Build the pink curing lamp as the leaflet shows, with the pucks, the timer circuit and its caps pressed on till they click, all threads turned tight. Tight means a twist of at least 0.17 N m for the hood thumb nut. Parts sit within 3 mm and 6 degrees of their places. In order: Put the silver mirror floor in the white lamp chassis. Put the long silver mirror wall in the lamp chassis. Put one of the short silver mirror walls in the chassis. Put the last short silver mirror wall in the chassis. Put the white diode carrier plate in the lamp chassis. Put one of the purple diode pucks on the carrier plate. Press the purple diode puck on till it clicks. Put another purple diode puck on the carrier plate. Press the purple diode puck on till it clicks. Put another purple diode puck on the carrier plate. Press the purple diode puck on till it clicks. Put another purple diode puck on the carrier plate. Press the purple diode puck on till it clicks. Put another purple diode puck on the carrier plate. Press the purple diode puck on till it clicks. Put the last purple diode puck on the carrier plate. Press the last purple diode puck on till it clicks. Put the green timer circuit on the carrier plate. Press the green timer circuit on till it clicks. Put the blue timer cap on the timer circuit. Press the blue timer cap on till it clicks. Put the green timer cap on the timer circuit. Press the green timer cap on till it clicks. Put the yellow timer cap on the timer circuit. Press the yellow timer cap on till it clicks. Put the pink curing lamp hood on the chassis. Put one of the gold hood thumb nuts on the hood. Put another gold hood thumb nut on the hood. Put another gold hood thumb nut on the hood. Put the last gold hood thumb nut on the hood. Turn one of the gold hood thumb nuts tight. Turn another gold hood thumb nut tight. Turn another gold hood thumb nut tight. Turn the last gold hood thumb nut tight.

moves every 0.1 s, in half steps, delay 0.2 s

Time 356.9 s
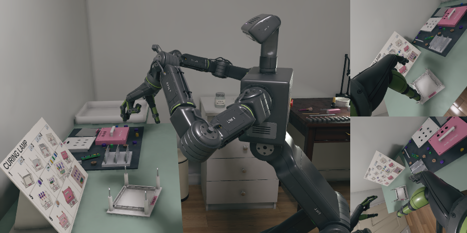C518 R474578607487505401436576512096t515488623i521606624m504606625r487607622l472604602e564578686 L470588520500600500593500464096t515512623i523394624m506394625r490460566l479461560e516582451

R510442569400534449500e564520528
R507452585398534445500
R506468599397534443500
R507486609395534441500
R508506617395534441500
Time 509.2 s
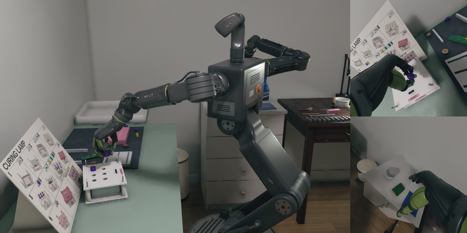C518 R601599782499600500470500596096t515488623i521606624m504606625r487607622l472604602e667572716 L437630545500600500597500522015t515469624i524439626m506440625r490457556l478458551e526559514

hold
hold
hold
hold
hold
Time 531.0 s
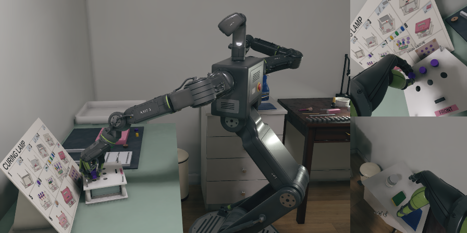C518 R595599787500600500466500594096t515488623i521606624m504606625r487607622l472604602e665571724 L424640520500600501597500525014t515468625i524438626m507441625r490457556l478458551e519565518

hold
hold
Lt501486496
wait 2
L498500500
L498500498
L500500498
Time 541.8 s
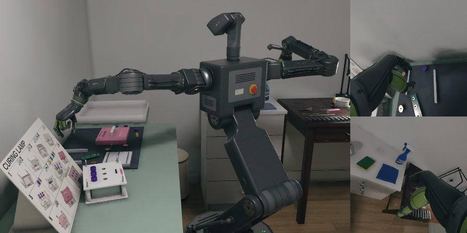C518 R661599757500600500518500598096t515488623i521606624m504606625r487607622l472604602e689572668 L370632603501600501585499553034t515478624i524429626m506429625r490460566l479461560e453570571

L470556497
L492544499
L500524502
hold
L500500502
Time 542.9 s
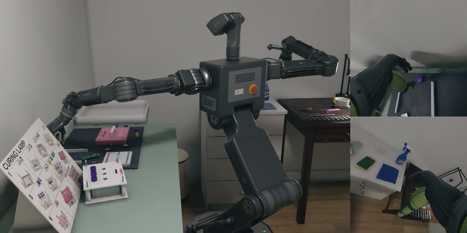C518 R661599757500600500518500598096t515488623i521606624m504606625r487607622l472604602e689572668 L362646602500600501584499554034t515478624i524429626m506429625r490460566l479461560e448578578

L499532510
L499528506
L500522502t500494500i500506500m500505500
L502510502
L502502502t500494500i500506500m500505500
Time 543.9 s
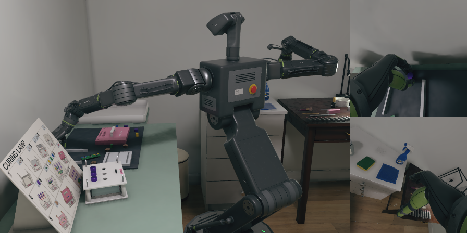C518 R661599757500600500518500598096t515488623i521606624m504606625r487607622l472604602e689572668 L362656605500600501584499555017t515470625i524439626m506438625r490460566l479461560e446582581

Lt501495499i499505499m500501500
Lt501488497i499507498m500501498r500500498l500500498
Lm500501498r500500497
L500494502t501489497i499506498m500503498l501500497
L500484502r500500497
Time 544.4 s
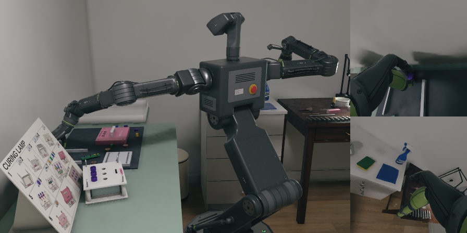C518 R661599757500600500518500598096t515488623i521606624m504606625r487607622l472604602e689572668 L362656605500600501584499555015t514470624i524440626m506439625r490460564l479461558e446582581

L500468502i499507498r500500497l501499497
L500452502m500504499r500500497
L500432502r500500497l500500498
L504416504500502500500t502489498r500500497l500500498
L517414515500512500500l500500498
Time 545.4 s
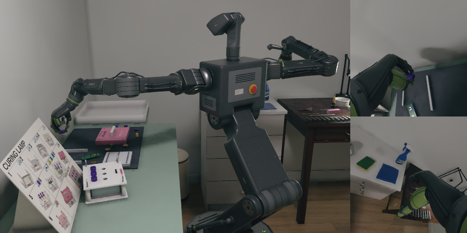C518 R661599757500600500518500598096t515488623i521606624m504606625r487607622l472604602e689572668 L372630613499600500596501529014t514469624i525440626m506440625r490459557l479459552e454569570

L561500556500548498500r500499499
L554502549500544498500
L545500542502536498500
L535500533500528500500
L526500526500522500500
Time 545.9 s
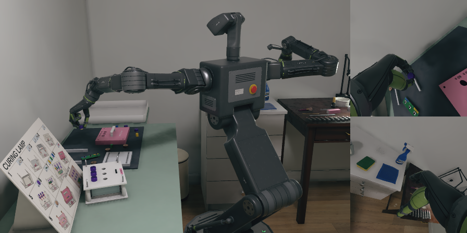C518 R661599757500600500518500598096t515488623i521606624m504606625r487607622l472604602e689572668 L389630627500600500599500486014t515469624i525440626m506440625r490458556l478458551e460564564

L518500520500516498500
L509498511500508498500
L502498504
hold
L500500502
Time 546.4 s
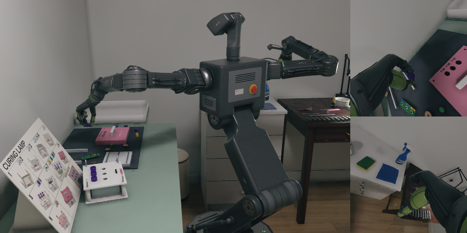C518 R661599757500600500518500598096t515488623i521606624m504606625r487607622l472604602e689572668 L393630631500600500597500474014t515469624i525440626m506440625r490458556l478458551e461563563

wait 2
B500500503
B499499513
B498498528
B497497542
B497496553
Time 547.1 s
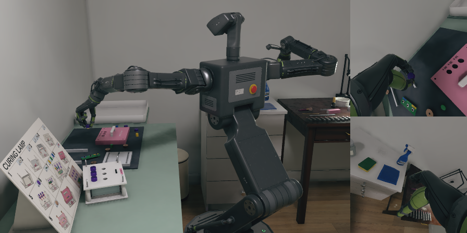C518 R656599761500600500514500599096t515488623i521606624m504606625r487607622l472604602e689572673 L394631624501600500598500478014t515469624i525440626m506440625r490458556l478458551e464563559

B496495562
L500498502 B496495568
B495494571
B495494571
B496495568
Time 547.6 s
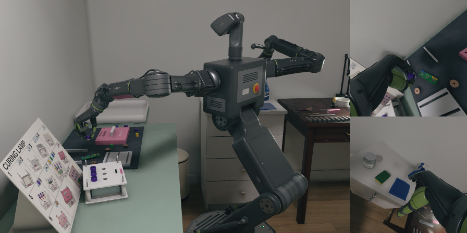C518 R628599778500600500490500600096t515488623i521606624m504606625r487607622l472604602e680572700 L406630582500600501600500502014t515469624i525440626m506440625r490458556l478458551e489563536

B497496562
B497496554
B497496542
B498498529
B499499515
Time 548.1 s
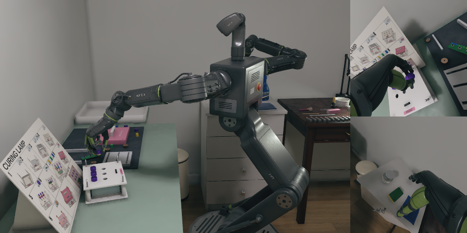C518 R598599787500600500468500595096t515488623i521606624m504606625r487607622l472604602e667571723 L425630547500600501597500524014t515469624i525440626m506440625r490458556l478458551e517563521

hold
hold
hold
hold
hold
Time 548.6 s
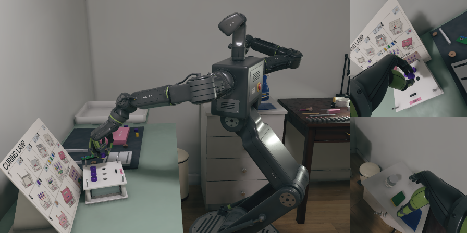C518 R595599788500600500466500594096t515488623i521606624m504606625r487607622l472604602e665571725 L428630543500600501596500527014t515469624i525440626m506440625r490458556l478458551e520563519

L498512504
L496526504500502500500
L494526503
L496520504500502500500
L498512504
hold
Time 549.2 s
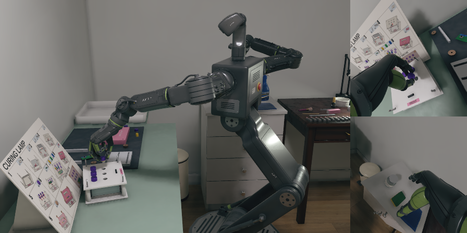C518 R595599788500600500466500594096t515488623i521606624m504606625r487607622l472604602e665572725 L427635544500600501597500526014t515469624i525440626m506440625r490458556l478458551e519564520

Lt504487497i497510497r500499499
hold
L498500502
hold
hold
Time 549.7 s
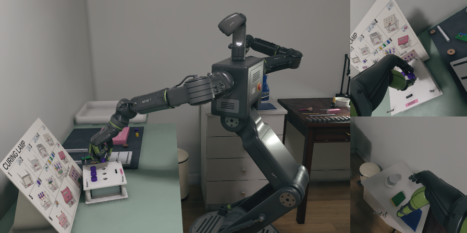C518 R595599788500600500466500594096t515488623i521606624m504606625r487607622l472604602e665572725 L428636544500600501597500525014t516469625i524440626m506441625r490457556l478458551e518565520

Lt501487496m500503499
L500500500
L500508496
L501514490500498500500
L499518492
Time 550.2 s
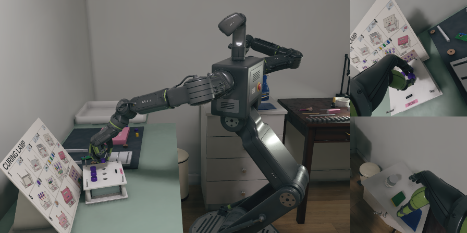C518 R595599788500600500466500594096t515488623i521606624m504606625r487607622l472604602e665572725 L428636544500600501597500525014t516469625i524440626m506440625r490457556l478458551e518565520

L498516498
L498510502
hold
Lt500487497
hold
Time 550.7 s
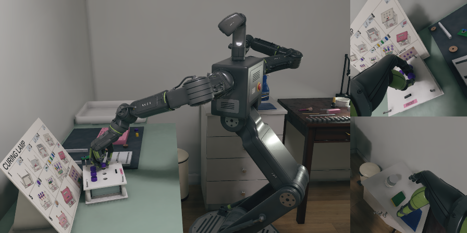C518 R595599788500600500466500594096t515488623i521606624m504606625r487607622l472604602e665572725 L428640543500600501597500526014t516469625i524440626m506440625r490457556l478458551e518565520

hold
L500500502
L500502504
L500506502
L500508502
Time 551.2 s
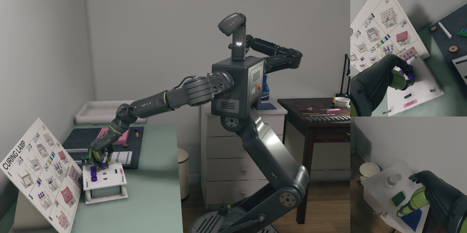C518 R595599788500600500466500594096t515488623i521606624m504606625r487607622l472604602e665572725 L428641543500600501597500526014t515470625i524440626m506440625r490457556l478458551e518565520

L498508502
L498508502
hold
hold
Lt502490497i499507498m500502499
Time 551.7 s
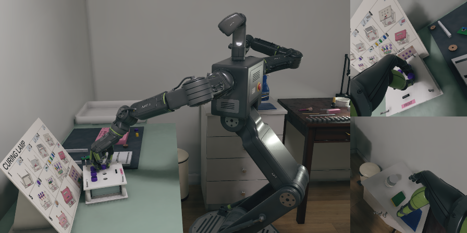C518 R595599788500600500466500594096t515488623i521606624m504606625r487607622l472604602e665572725 L428643543500600501597500526014t514470625i524440626m506440625r490457556l478458551e517565520

L498502502t501497499i500502499m500501499
Lt500501500i500499500m500499500
Lt500503500i499497500m500497500
Lt500505500i499495500m500494500
Lt500505499i500492499m500492500r500502504l500501501
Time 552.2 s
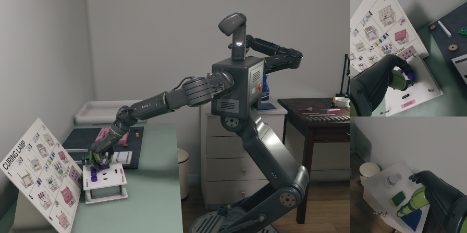C518 R595599788500600500466500594096t515488623i521606624m504606625r487607622l472604602e665572725 L428643543500600501597500526018t514472625i524438626m506440625r490457556l478458551e517566520

Lt500502500i500495500m500491501r500501503l501502505
Lt501499500i500498500m500491502r500502507l500501504
Li500501500m500492502r500501504l500501503
L496492500m501493502l500500502
L498482500m501493502r500500502
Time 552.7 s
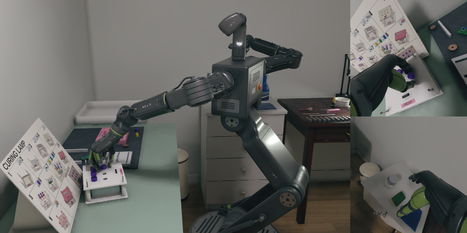C518 R595599788500600500466500594096t515488623i521606624m504606625r487607622l472604602e665571725 L428643543500600501597500526026t515474625i523432626m506434624r490460562l478460555e517566520

L500478500500502498500l500500502
L502482500501502494500t500499500m500501500r500500502
L506486499503500488500m500504500r500500502l500500502
L510492499506498482500m500505500r500500502
L512496499506500480500m500503500l501500501
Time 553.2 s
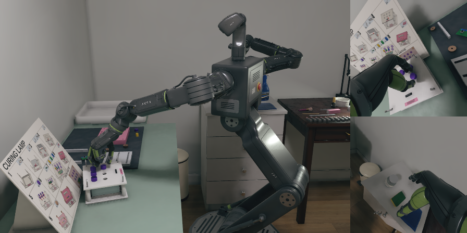C518 R595599788500600500466500594096t515488623i521606624m504606625r487607622l472604602e665572725 L429638543504600502597495525027t515473625i523433626m507430626r490460565l478460558e518564520

L512496499506500480500m500502499
L508504501503500486500l501501501
L504510500501500492500
L502516500500500496500
L500522500
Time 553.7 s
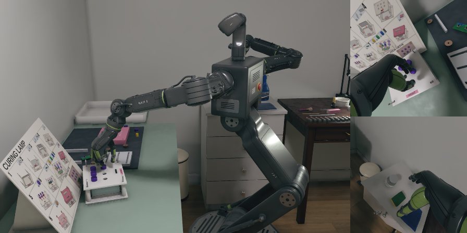C518 R595599788500600500466500594096t515488623i521606624m504606625r487607622l472604602e665572725 L432639542518598506595481525025t515473625i523433626m507433625r490460566l479461560e516565520

L502532500
L504538502
L506544503i501495502
L508548503i502493502
L510548503i502490504
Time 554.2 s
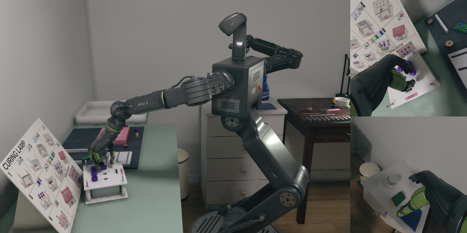C518 R595599788499600500466500594096t515488623i521606624m504606625r487607622l472604602e665571725 L431640542515599506595484526021t515473625i522440623m507433625r490460566l479461560e515566520

Li503487505
L514544503i503485506
L514544501i503482506
Li503481506
L514544503i504479506
L514532503i504477506
L512518503i504477506
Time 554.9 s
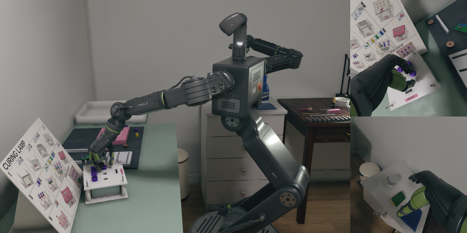C518 R595599788499600500466500594096t515488623i521606624m504606625r487607622l472604602e665571725 L430640542515599506595484526021t515473625i523441622m507433625r490460566l479461560e515566520

L510502503i504478505
L506486503i503479503
L500480502498500504500i503482502
L500478500497500512500i500497500
L504472500494500518500i498512498
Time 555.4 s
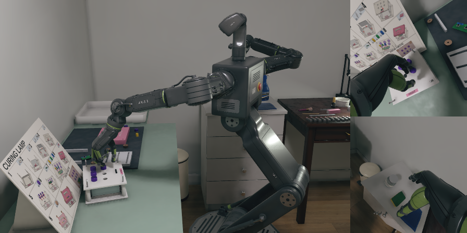C518 R595599788500600500466500594096t515488623i521606624m504606625r487607622l472604602e665572725 L432637542517598505595483526032t515473625i526418628m507433625r490460566l479461560e517564520

L504468502494500520500i497515498
L502474502494500518500i498511498
L500482502497500514500
L498490504
hold
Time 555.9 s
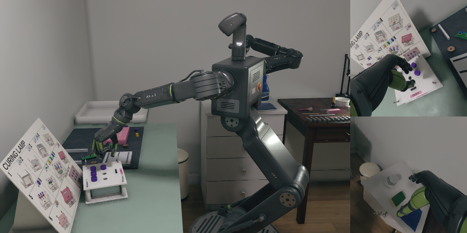C518 R595599788500600500466500594096t515488623i521606624m504606625r487607622l472604602e665572725 L433630542501600501597499526025t515473625i524433626m507433625r490460566l479461560e524560519

hold
hold
hold
L501498530498508500500t500504500i500496500m500496500e498510498
L504500565498518500500
L506502593500524500500
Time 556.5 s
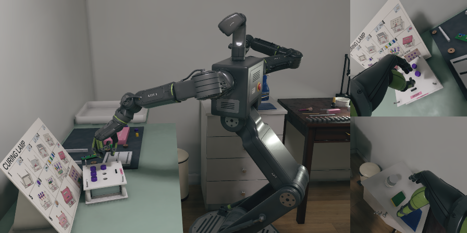C518 R595599788500600500466500594096t515488623i521606624m504606625r487607622l472604602e665571725 L433630545500600501597500524026t515474625i524432625m507433625r490460566l479461560e524561519

L506502611500528500500
L508502621500532500500
L507502627500534500500
L509502627500534500500
L509502627500534500500
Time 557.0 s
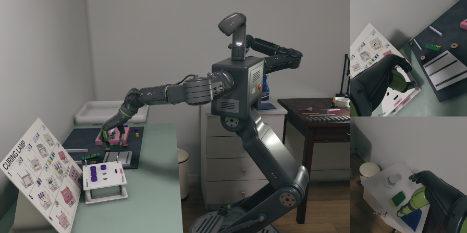C518 R595599788500600500466500594096t515488623i521606624m504606625r487607622l472604602e665571725 L435630574499600500600501496033t515477625i524429625m507430625r490460566l479461560e515567521

L509502627500534500500
L509502629500534498500
L507502629502534498500
L507502627502534500500
L507500627500534500500e426554570
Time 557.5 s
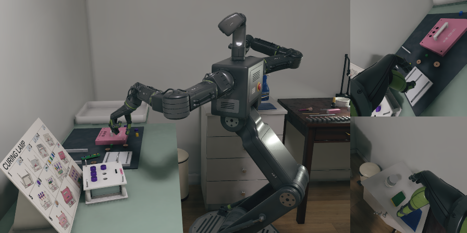C518 R595599788500600500466500594096t515488623i521606624m504606625r487607622l472604602e665571725 L439631610500600501593500464033t515477625i524429625m507429625r490460566l479461560e495583531

L509500627500534500500e426544584
L509500627500534500500e434540587
L509502627500532500500e440536595
L509502627500532500500
L511502625500534500500
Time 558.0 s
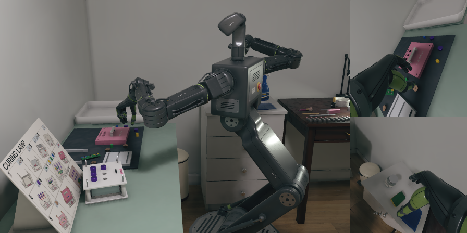C518 R595599788500600500466500594096t515488623i521606624m504606625r487607622l472604602e665572725 L442631645500600500577500437033t515477625i524429625m507429625r490460566l479461560e476595554

L509504623502534500500
L508510617502532500500
L506530591502524500500
L505550559502516500500
L502556526502508500500
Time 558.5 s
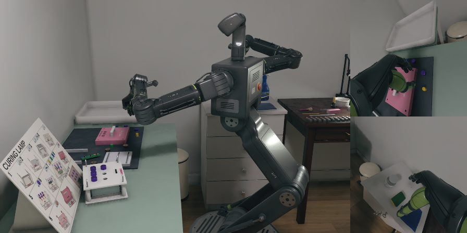C518 R595599788500600500466500594096t515488623i521606624m504606625r487607622l472604602e665572725 L445634677501600500555500417033t515477625i524429625m507429625r490460566l479461560e467601581

L499546506
L500526498
L500508498
hold
hold
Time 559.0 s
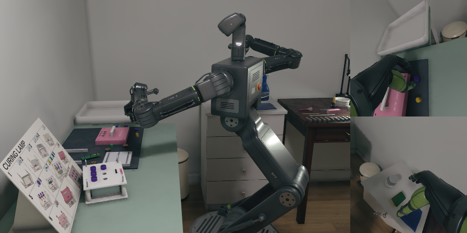C518 R595599788500600500466500594096t515488623i521606624m504606625r487607622l472604602e665572725 L445644681501600501552500415033t515477625i524429625m507429625r490460566l479461560e468606584

hold
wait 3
L501498494
hold
hold
L498500498
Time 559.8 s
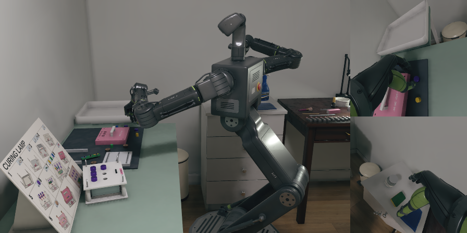C518 R595599788500600500466500594096t515488623i521606624m504606625r487607622l472604602e665572725 L445644680501600501552500415033t515477625i524429625m507429625r490460566l479461560e468606583

hold
L500502498
L498516498e500500500
L496534500500498500500
L496538500500496502500
L498534498
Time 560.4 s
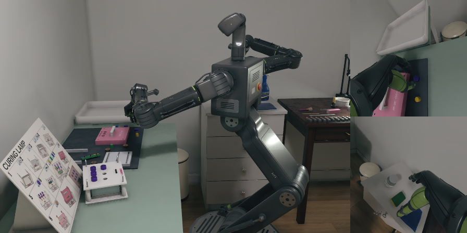C518 R595599788500600500466500594096t515488623i521606624m504606625r487607622l472604602e665572725 L445647680501600501553500415033t515477625i524429625m507429625r490460566l479461560e469607583

L498528498
L500524498
L500514498
hold
hold
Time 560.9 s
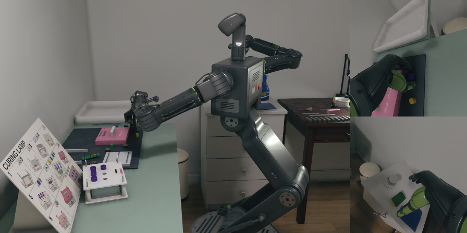C518 R595599788500600500466500594096t515488623i521606624m504606625r487607622l472604602e665572725 L445655680500600501554501416033t515477625i524429625m507429625r490460566l479461560e470610583

Lt500493500i500505500m500505500
hold
Lt500493500i500505500m500505500
Lt500494500i500506500m500505500
Lt500495500i500505500m500505500
Li500506500m500505500
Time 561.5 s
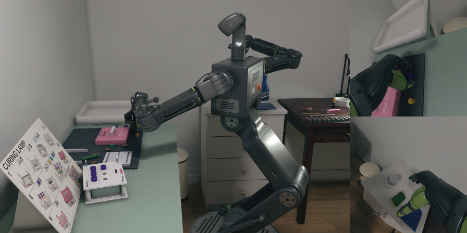C518 R595599788500600500466500594096t515488623i521606624m504606625r487607622l472604602e665572725 L445655680500600501554501416020t515470625i524434626m507435625r490460566l479461560e470610583

Lt500497499i500502499m500501500
Lt500492498i499504499m499502499r500500499l500500499
Lt501487496i499505498m499503498r500500497l500500498
Lt502486496i499507498m499505498l501500497
Lm500505498r500500497
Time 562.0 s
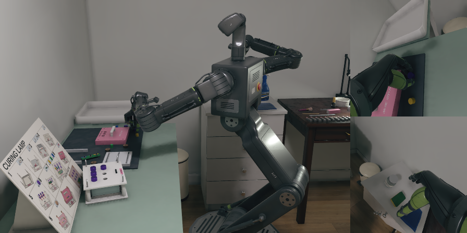C518 R595599788500600500466500594096t515488623i521606624m504606625r487607622l472604602e665572725 L445655680500600501554501416016t515468625i524437626m506438626r490460566l479461559e470610583

L500494500i499508498r500500497l501500497
L500486500m500505498r500500497
L500472500r500500497l500500498
L500460498r500500497l500500498
L500444498
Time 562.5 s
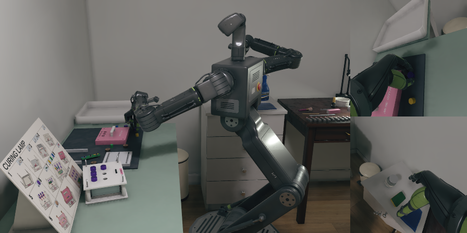C518 R595599788500600500466500594096t515488623i521606624m504606625r487607622l472604602e665572725 L445653681500600501554501416014t515467625i525437626m506439625r491460561l480461555e470609583

L498432498r499499498l500499498
L498430498
L500432498
L500444498i498508497r500499499l500499499e490468503
L500460498
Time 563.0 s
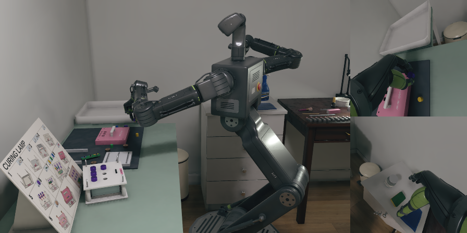C518 R595599788500600500466500594096t515488623i521606624m504606625r487607622l472604602e665572725 L445637680500600501554501416014t515467625i525437626m506439625r490459558l479460552e467602584

L500478498500500498500
L500492498t502487496r500499499l500499499
hold
hold
hold
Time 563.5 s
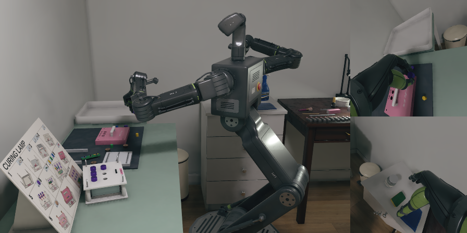C518 R595599788500600500466500594096t515488623i521606624m504606625r487607622l472604602e665572725 L445630680501600501554500416014t515467625i524437625m506439625r490458556l478459551e466599585

L497498470500492500500
L493498437500486500500
L492498409500480500500
L493500391500474500500
L492498381500472500500
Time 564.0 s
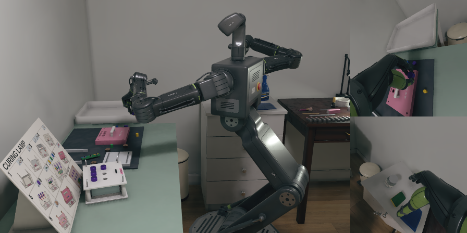C518 R595599788500600500466500594096t515488623i521606624m504606625r487607622l472604602e665572725 L443630669500600501562500421014t515467625i524437625m506439625r490458556l478458551e468599574

L491498377500470500500
L489500377500470500500
L489500377500470500500
L491498375500470498500
L491498375500470498500
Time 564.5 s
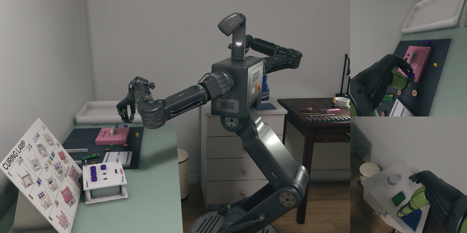C518 R595599788500600500466500594096t515488623i521606624m504606625r487607622l472604602e665572725 L440630635499600501581501442014t515467625i524437625m506439625r490458556l478458551e481593546

L489500377498470500500
L488500379498470500500
L488500379500470500500
L489500377500470500500
L489498375498470500500e571444466
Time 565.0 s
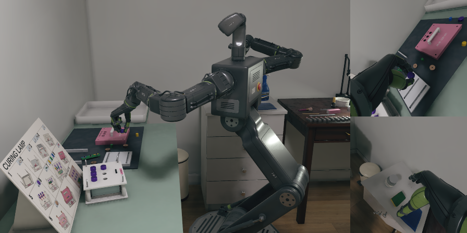C518 R595599788500600500466500594096t515488623i521606624m504606625r487607622l472604602e665572725 L438630601500600501595501468014t515467625i524437625m506439625r490458556l478458551e501578526

L489498377498470500500
L489500377500470500500
L491502377500470498500
L488500379500470500500
L488498381500470500500
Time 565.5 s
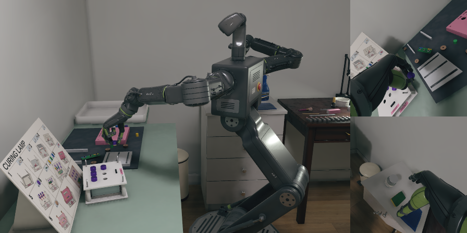C518 R595599788500600500466500594096t515488623i521606624m504606625r487607622l472604602e665571725 L435630567500600501600500496014t515467625i524437625m506439625r490458556l478458551e519564520

L488500383498470500500
L490502389498472500500
L492512411500478500500
L493522439500484500500
L496528472
